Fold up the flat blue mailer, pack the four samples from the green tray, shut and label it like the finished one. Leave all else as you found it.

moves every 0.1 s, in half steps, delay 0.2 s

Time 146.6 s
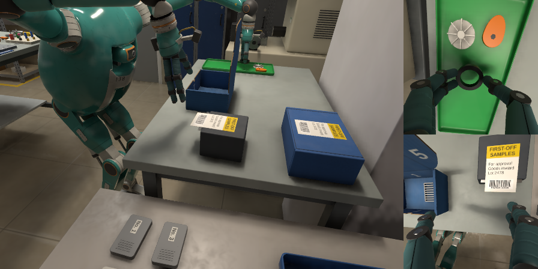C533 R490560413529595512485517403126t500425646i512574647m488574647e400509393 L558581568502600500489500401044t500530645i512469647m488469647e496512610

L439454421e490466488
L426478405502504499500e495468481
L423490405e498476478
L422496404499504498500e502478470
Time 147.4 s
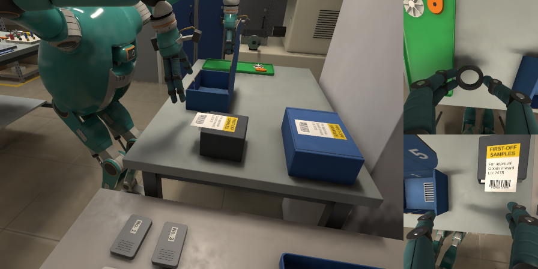C533 R490560413529595512485517403126t500425646i512574647m488574647e400509393 L529568531505600500485501401044t500530645i512469647m488469647e495500599

L433498395499504498500e506480421
L442502390497504500500e505486408
L452502387497504500500e501490399
L458504385499504498500
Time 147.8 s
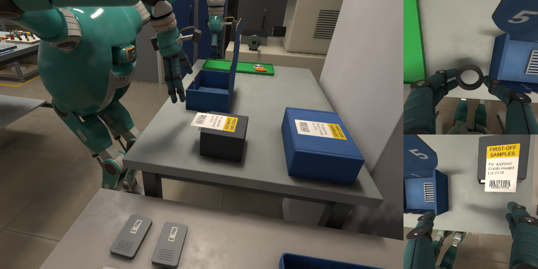C533 R490560413529595512485517403126t500425646i512574647m488574647e400509393 L514567508505600500482500402044t500530645i512469647m488469647e496495581

L461512385499504498500
L476542404
L492572429499502498500
L503590462
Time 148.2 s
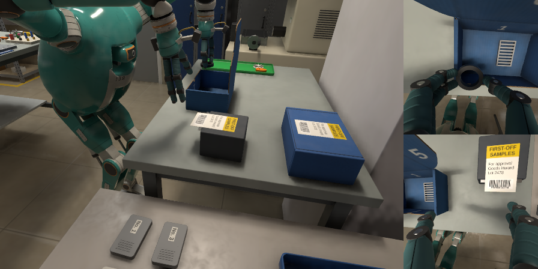C533 R490560413529595512485517403126t500425646i512574647m488574647e400509393 L506572484506600499480501402044t500530645i512469647m488469647e495498558

L507590487e511538476
L507574499
L506550501
L503526500
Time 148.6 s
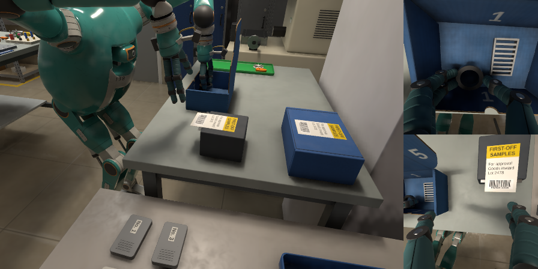C533 R490560413529595512485517403126t500425646i512574647m488574647e400509393 L507590479507600499479500402044t500530645i512469647m488469647e497506550

hold
hold
hold
Lt500495499i500505499m500504499
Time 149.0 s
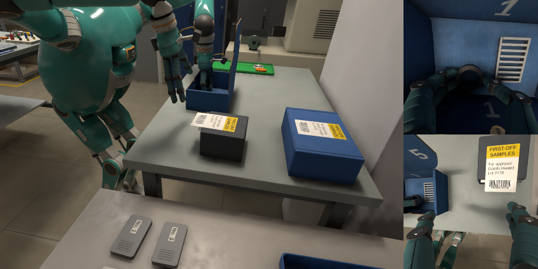C533 R490560413529595512485517403126t500425646i512574647m488574647e400509393 L507594479507600499479500402044t500530645i512469647m488469646e498508549

Lt500499500i500501500m500501500
Lt500501500i500498500m500499500
Lt500502500i500497500m500497500
Lt500503500i500496500m500496500
Lt500508500i500493500m500492500
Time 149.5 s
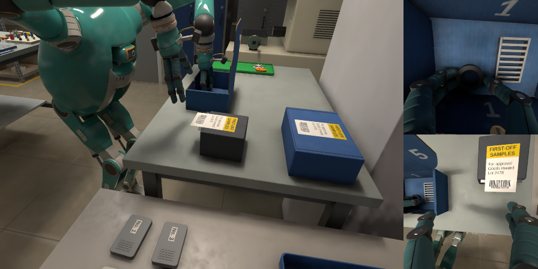C533 R490560413529595512485517403126t500425646i512574647m488574647e400509393 L507594479507600499479500402047t500532646i512467647m488468647e498508550

Lm500494500
hold
hold
hold
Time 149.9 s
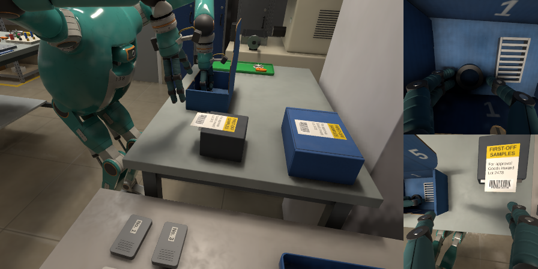C533 R490560413529595512485517403126t500425646i512574647m488574647e400509393 L507594479507600499479500402060t500539646i512461647m488461647e498508550

L497482500t500501500
L496448501
L491414505
L488392510500502500500
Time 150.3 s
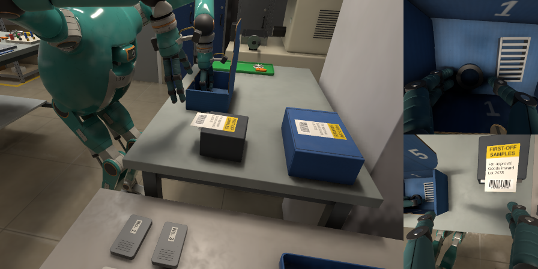C533 R490560413529595512485517403126t500425646i512574647m488574647e400509393 L507591479507600499479500402062t500540646i512460647m488461647e497506551

L496402537500510500500e486450547
L515436576501522502500e500466580
L530468604503532503500e511488602
L541486614503538503500
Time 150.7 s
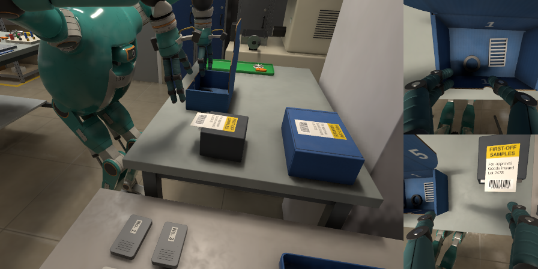C533 R490560413529595512485517403126t500425646i512574647m488574647e400509393 L506570485507600498473500404063t500541646i512460647m488461647e495496562

L545496613504538502500
L550498609503536500500
L560498603501534502500e498520587
L578500594501532502500e497520567
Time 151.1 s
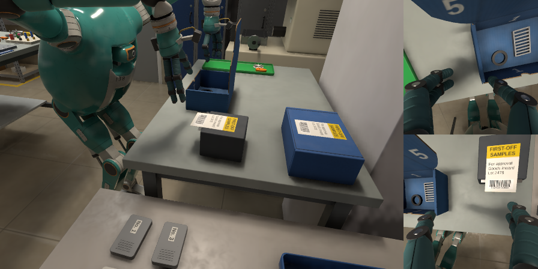C533 R490560413529595512485517403126t500425646i512574647m488574647e400509393 L515567510505600498448501415063t500541646i512460647m488461647e497499587

L588502586504530502500
L591502581503528500500
L590502579503528500500
L591502581503528500500
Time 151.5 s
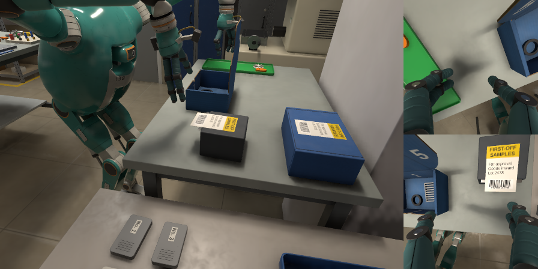C533 R490560413529595512485517403126t500425646i512574647m488574647e400509393 L533567530503600498429500430063t500541646i512460647m488461647e497504599

L593502580501528502500e507518505
L593502580501528502500
L593500580502528499500
L593502580502528499500
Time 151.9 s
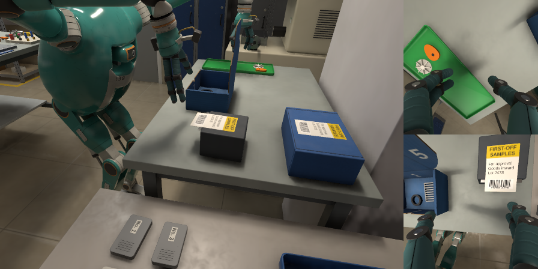C533 R490560413529595512485517403126t500425646i512574647m488574647e400509393 L553567548501600498416499446063t500541646i512460647m488461647e499509601

L585508573503524500500
L570520561503520500500
L557530549502518499500
L535546528502512499500
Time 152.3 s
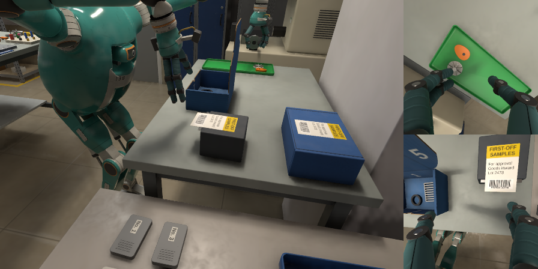C533 R490560413529595512485517403126t500425646i512574647m488574647e400509393 L572568565500600498407499463063t500541646i512460647m488461647e504517592

L513556510
L504538502
L500512500
hold
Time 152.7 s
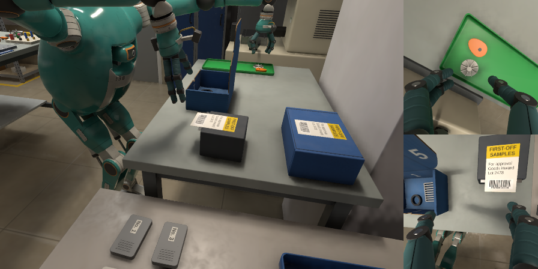C533 R490560413529595512485517403126t500425646i512574647m488574647e400509393 L578579570499600499405499470063t500541646i512460647m488461647e506523589

hold
L502520499
L503542497
L503554497
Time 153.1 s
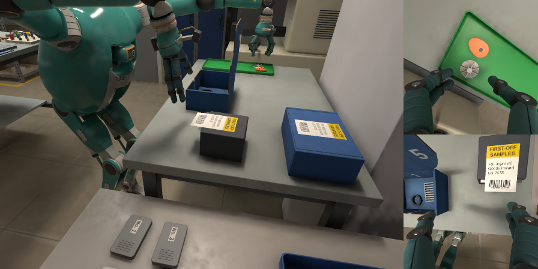C533 R490560413529595512485517403126t500425646i512574647m488574647e400509393 L579579570500600499405500469063t500541646i512460647m488461647e506524589

L502552499
L500542500
L499528498
L500514500
